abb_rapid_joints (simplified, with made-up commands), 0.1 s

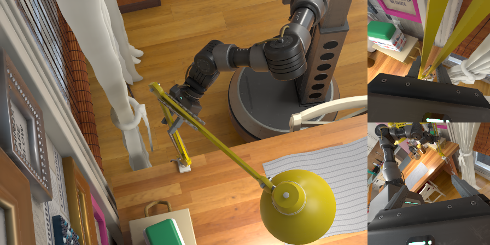R joints 109 30 -41 138 -65 15 -13, 314 -5 1506, 10 86 -51, 88 -32 -36, 110. L joints -38 123 20 112 -50 -33 -33, 567 583 1241, 61 46 -65, 38 -89 -27, 36. Torso joints 918. Camera 514 1389 2977, 0 -42 -91, -99 11 -5
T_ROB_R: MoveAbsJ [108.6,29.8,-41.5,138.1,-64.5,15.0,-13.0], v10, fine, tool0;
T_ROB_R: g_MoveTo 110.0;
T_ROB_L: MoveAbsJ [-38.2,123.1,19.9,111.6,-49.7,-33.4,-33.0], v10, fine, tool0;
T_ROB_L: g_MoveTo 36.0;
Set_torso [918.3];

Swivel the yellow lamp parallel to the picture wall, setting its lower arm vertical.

T_ROB_R: MoveAbsJ [108.9,29.7,-41.4,138.4,-64.5,14.9,-12.5], v20, fine, tool0;
T_ROB_L: MoveAbsJ [-29.8,113.1,16.8,113.9,-44.4,-32.9,-48.2], v400, fine, tool0;
T_ROB_L: g_MoveTo 26.3;
